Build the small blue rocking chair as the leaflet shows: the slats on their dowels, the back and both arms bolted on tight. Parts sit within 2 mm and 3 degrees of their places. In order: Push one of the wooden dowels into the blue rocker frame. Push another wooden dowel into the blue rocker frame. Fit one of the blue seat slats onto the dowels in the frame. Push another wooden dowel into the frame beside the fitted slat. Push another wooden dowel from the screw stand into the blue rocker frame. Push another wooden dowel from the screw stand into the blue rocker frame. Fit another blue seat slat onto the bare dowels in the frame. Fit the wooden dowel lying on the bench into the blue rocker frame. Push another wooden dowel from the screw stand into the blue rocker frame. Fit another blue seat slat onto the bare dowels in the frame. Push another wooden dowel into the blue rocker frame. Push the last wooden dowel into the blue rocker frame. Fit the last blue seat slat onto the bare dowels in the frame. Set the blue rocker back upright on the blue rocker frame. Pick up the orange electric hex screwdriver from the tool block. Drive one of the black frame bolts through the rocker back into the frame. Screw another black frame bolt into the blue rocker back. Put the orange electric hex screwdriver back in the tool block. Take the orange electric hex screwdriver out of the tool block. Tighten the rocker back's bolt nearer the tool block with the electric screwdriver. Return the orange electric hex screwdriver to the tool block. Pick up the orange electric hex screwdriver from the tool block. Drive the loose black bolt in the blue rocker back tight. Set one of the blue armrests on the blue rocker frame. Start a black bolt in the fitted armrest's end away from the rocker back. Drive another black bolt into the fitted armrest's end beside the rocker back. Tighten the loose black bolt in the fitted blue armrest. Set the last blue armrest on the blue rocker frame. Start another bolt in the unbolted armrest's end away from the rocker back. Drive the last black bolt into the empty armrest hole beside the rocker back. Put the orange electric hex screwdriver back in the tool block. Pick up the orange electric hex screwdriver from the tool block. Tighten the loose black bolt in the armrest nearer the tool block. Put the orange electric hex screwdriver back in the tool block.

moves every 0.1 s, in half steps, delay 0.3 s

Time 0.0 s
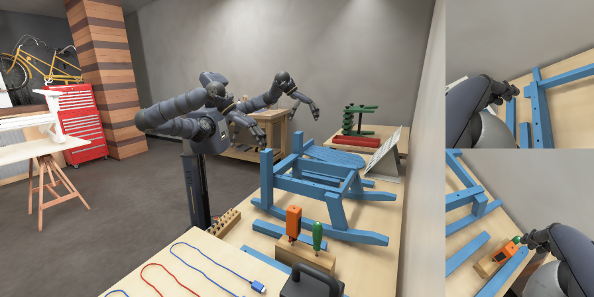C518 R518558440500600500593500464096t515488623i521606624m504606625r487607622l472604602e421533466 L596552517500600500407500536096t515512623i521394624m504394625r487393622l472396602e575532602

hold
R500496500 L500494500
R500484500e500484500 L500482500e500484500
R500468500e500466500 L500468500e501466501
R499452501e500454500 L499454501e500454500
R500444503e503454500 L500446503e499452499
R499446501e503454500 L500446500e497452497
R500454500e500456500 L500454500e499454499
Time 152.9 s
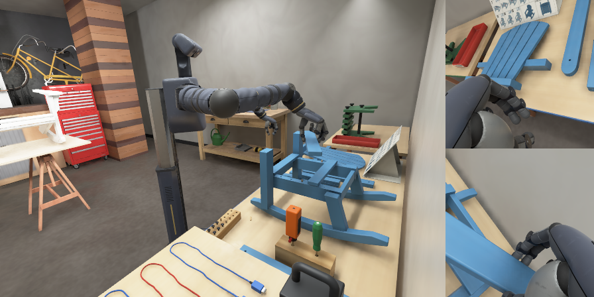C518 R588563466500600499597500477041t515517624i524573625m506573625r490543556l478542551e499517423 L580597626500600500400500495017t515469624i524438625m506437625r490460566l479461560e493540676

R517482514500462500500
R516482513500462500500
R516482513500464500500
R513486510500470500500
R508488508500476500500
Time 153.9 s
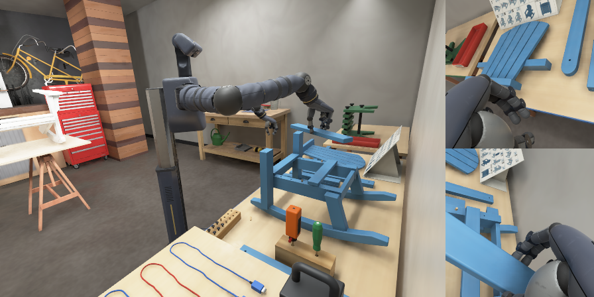C518 R595556471500600500595500533041t515517624i524573625m506573625r490543556l478542551e502516424 L580597626500600500400500495017t515469624i524438625m506437625r490460566l479461560e493539676

B500500507
R499498501 B500500519
R500498503 B500500535
R501496507 L497500506 B500500548
B500500558
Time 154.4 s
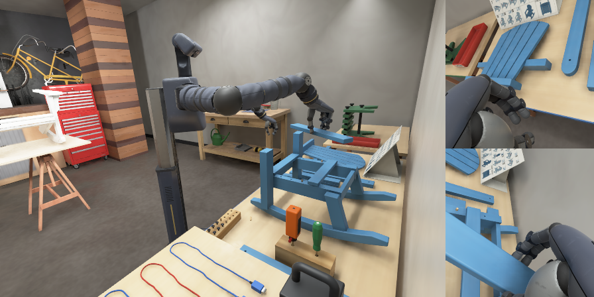C518 R596556472500600500594500534041t515517624i524573625m506573625r490543556l478542551e505516426 L579596627500600500400500494017t515469624i524438625m506437625r490460566l479461560e491539677

B500500566
R500498503 L499500501 B500500573
R499498501 B500500577
B500500577
B500500574
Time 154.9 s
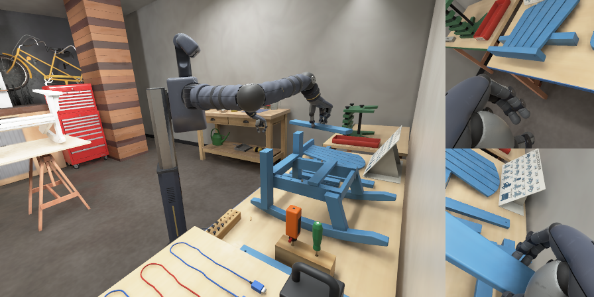C518 R608556506500600500586500552041t515517624i524573625m506573625r490543556l478542551e531516443 L561597654500600500403500474017t515469624i524438625m506437625r490460566l479461560e462539686

B500500569
B500500561
B500500552
B500500540
R500500494 B500500527
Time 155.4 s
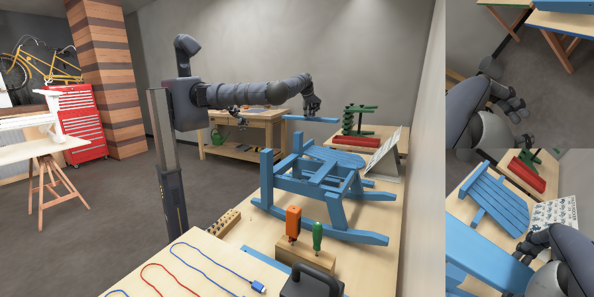C518 R614556553500600500569500573041t515517624i524573625m506573625r490543556l478542551e556516471 L529597684500600500414500449017t515469624i524438625m506437625r490460566l479461560e425539687

L503500497 B500500512
R500500494 L504498496 B504500502
R501498496 B512500499
B523500499
B533500500
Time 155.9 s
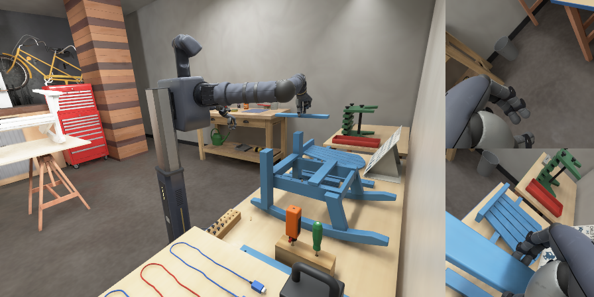C518 R613556572500600500560500580041t515517624i524573625m506573625r490543556l478542551e562516481 L514597692500600500420500440017t515469624i524438625m506437625r490460566l479461560e414539685

B543500501
B551500501
B557500501
B562500501
B566500501
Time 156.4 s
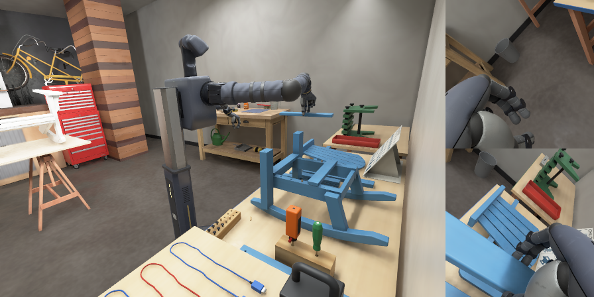C518 R625556581501600500560500580041t515517624i524573625m506573625r490543556l478542551e577516493 L527596702500600500420500440017t515469624i524438625m506437625r490460566l479461560e429539697

B569500501
B570500502
B569500502
B565500501
B560500501
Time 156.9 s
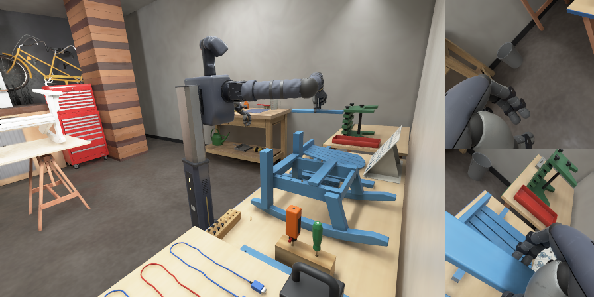C518 R653556603500600500560500580041t515517624i524573625m506573625r490543556l478542551e605516515 L554596723500600500420500440017t515469624i524438625m506437625r490460566l479461560e456539718

R496496496500500500500 B555500501
B548500501
B539500501
B530500501
B520500500
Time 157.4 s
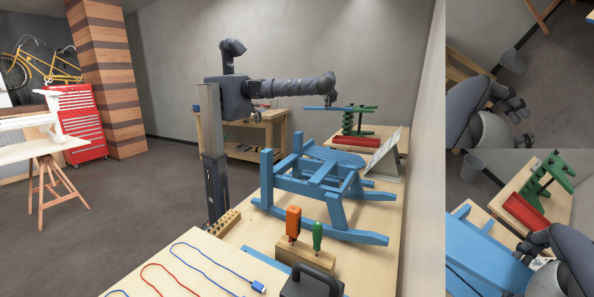C518 R678556624500600500560500580041t515517624i524573625m506573625r490543556l478542551e630516534 L579597744499600500420499440017t515469624i524438625m506437625r490460566l479461560e480539737

B509500500
B501500497
B499500491
B500500482
B500500474
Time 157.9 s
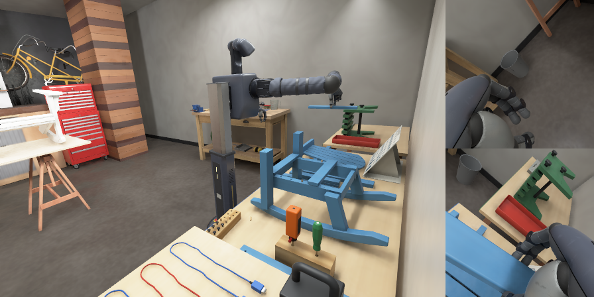C518 R688556631500600500560500580041t515517624i524573625m506573625r490543556l478542551e637516540 L588597751499600500420499440017t515469624i524438625m506437625r490460566l479461560e488539743

L506502500 B500500467
R503500497 B500500461
B500500454
B500500447
R497498497 B500500441
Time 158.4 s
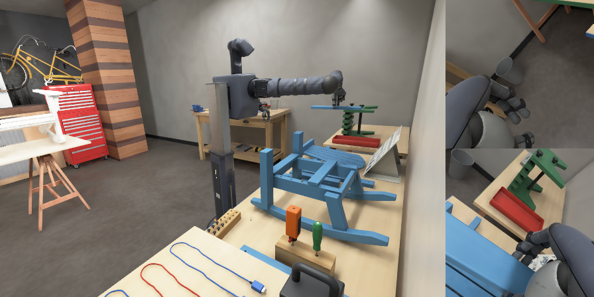C518 R689556616500600500566500575041t515517624i524573625m506573625r490543556l478542551e629516528 L600597744500600500415500447017t515469624i524438625m506437625r490460566l479461560e501539745

L501500499 B500500436
B500500431
B500500427
R497498497 B500500423
L499498499 B500500420
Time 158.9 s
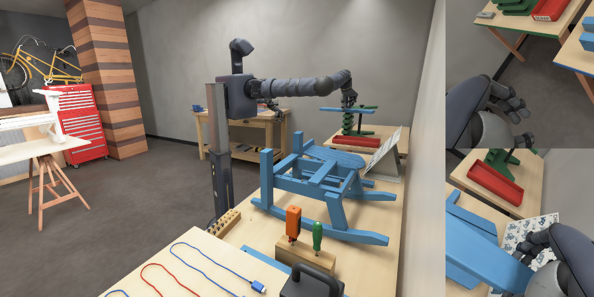C518 R686556579500600500580500559041t515517624i524573625m506573625r490543556l478542551e609516504 L626597723500600500406500465017t515469624i524438625m506437625r490460566l479461560e532539744

B500500417
B500500415
B500500414
B500500414
B500500414
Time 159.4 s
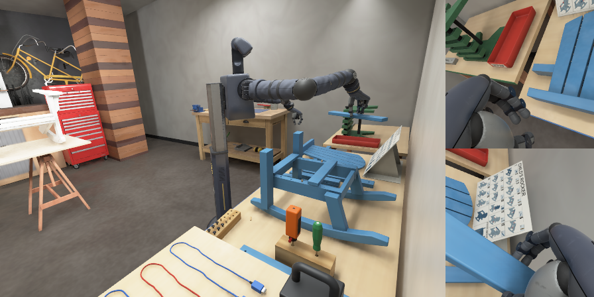C518 R670556530500600500594500534041t515517624i524573625m506573625r490543556l478542551e574516481 L654596685500600500400500494017t515469624i524438625m506437625r490460566l479461560e571539733

B500500415
B500500417
B500500420
B500500422
B500500426
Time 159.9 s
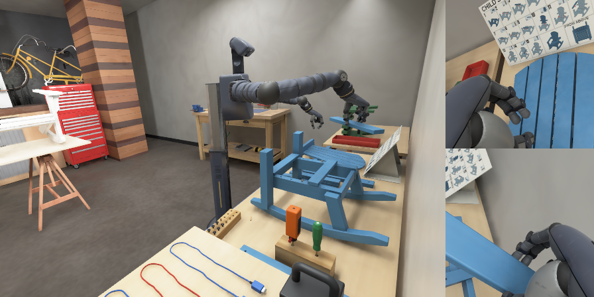C518 R638556485500600500600500503041t515517624i524573625m506573625r490543556l478542551e531516469 L671596637500600500403500525017t515469624i524438625m506437625r490460566l479461560e606539709

B500500431
B500500436
L500500503 B500500441
R501498501 B500500447
B500500454
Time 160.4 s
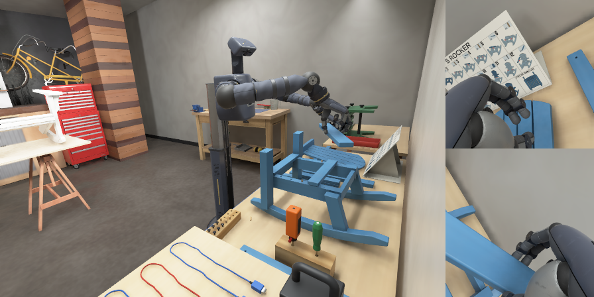C518 R599556456500600500597500475041t515517624i524573625m506573625r490543556l478542551e493516469 L673596594500600500414500551017t515469624i524438625m506437625r490460566l479461560e629539681

R503498503 L500500503 B500500461
B500500468
B500500475
B500500483
R503498503 L501500504 B500500490
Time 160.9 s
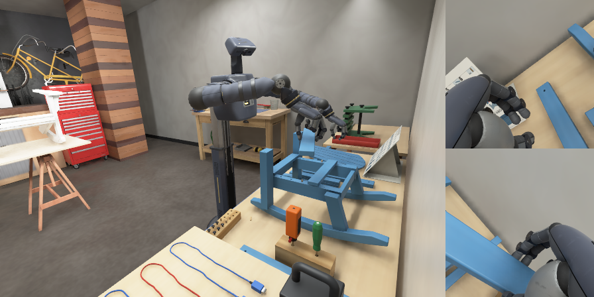C518 R572556444500600500591500459041t515517624i524573625m506573625r490543556l478542551e471516474 L668596566500600501424500565017t515469624i524438625m506437625r490460566l479461560e640539661

hold
hold
hold
hold
hold
